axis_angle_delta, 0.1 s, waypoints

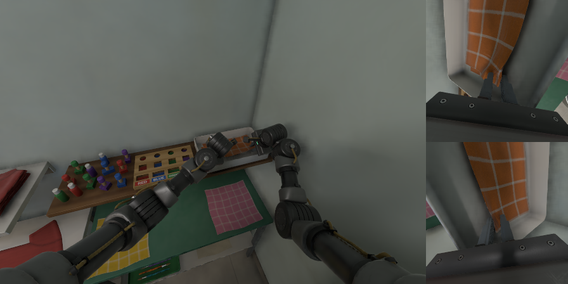R 738 -202 1074, 53 16 -83, 80 25 55, 15. L 672 10 1074, 52 16 -84, -80 -24 -54, 17. Base. Head 0 41. Camera 134 0 1643, 75 0 -66, 0 -100 0

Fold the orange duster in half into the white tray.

right rotation: 0.09 -0.99 -0.08 0.5; gripper: 1.8
left position: 0.0 -0.1 -0.1; rotation: 0.15 -0.99 -0.03 0.4; gripper: 1.9
base: 0.0 0.0 0.0
head: 0.2 -0.4
